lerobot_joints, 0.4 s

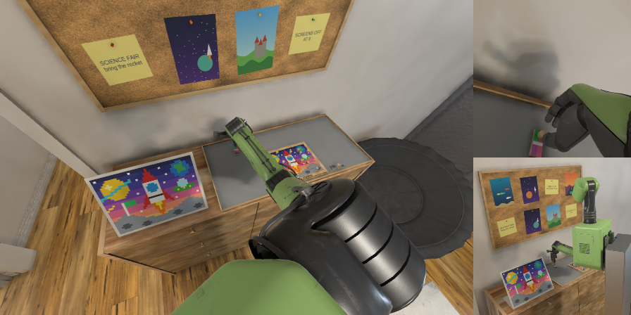R joints 22 27 76 -70 40, 576 -435 64, 0 -3 -100, 72 -70 2, 17, tips 15 31 125, 24 63 125, 7 63 125, -10 40 66. Torso joints 914. Base. Head -40 52. Camera 107 -50 712, 47 -39 -79, -64 -77 0
{"j1.pos": 22.0, "j2.pos": 26.7, "j3.pos": 76.2, "j4.pos": -70.4, "j5.pos": 39.6, "grip.pos": 18, "thumb_x.pos": 14.6, "thumb_y.pos": 30.8, "thumb_z.pos": 124.7, "index_x.pos": 24.2, "index_y.pos": 63.2, "index_z.pos": 125.3, "middle_x.pos": 6.7, "middle_y.pos": 63.0, "middle_z.pos": 125.1, "ring_x.pos": -9.9, "ring_y.pos": 40.1, "ring_z.pos": 66.0, "t1.pos": 913.9, "forward.pos": 0.0, "left.pos": 0.0, "turn_left.pos": 0.0, "pan.pos": -39.9, "tilt.pos": 52.0}

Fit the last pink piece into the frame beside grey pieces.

{"j1.pos": 22.0, "j2.pos": 26.4, "j3.pos": 74.5, "j4.pos": -68.7, "j5.pos": 39.8, "grip.pos": 18, "thumb_x.pos": 14.6, "thumb_y.pos": 30.5, "thumb_z.pos": 124.8, "index_x.pos": 24.2, "index_y.pos": 63.3, "index_z.pos": 125.3, "middle_x.pos": 6.7, "middle_y.pos": 63.0, "middle_z.pos": 125.1, "ring_x.pos": -9.9, "ring_y.pos": 40.1, "ring_z.pos": 66.1, "t1.pos": 913.9, "forward.pos": 0.0, "left.pos": 0.0, "turn_left.pos": -0.1, "pan.pos": -39.9, "tilt.pos": 52.0}
